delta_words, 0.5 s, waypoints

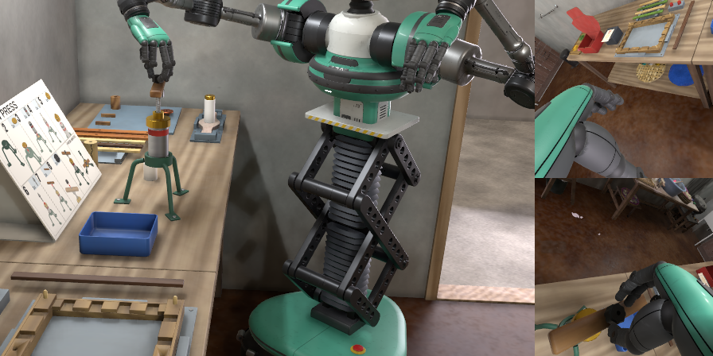R -242 339 1560, 0 100 0, 71 0 -70, 31, tips 15 24 124, 24 70 125, 6 70 126, -10 40 65, -22 39 60. L 323 274 1325, 0 100 0, 65 0 76, 96, tips 15 12 123, 21 -106 124, 4 -106 125, -13 -107 122, -28 -104 102. Base. Camera 1472, 2 35 94, 100 -5 0

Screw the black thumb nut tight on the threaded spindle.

R right 1 down 1 ccw 13 close 1t499501500i500500500m500500500r500501500l500500499 L away 1 tipaway 0 B500500500
